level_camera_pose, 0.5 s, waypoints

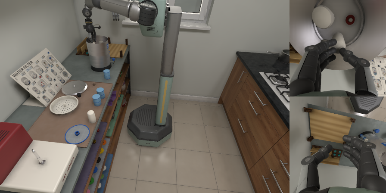R -272 502 1757, 0 100 1, 17 1 -98, 25, tips 0 -23 145, 23 21 147, 0 21 146, -23 20 146. L -460 614 1463, 0 100 -1, -1 -1 -100, 6, tips 0 13 145, 23 -12 147, 0 -11 146, -23 -11 147. Base. Camera 1723, 2 66 75, 100 -3 0
R432625689500600501517501402025t500500500i500500500m500500500r500500500 L385653616500600499499499400006t500500500i500500500m500500500r500500500 B500500500

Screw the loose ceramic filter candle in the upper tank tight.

L385656616500600499522499402007
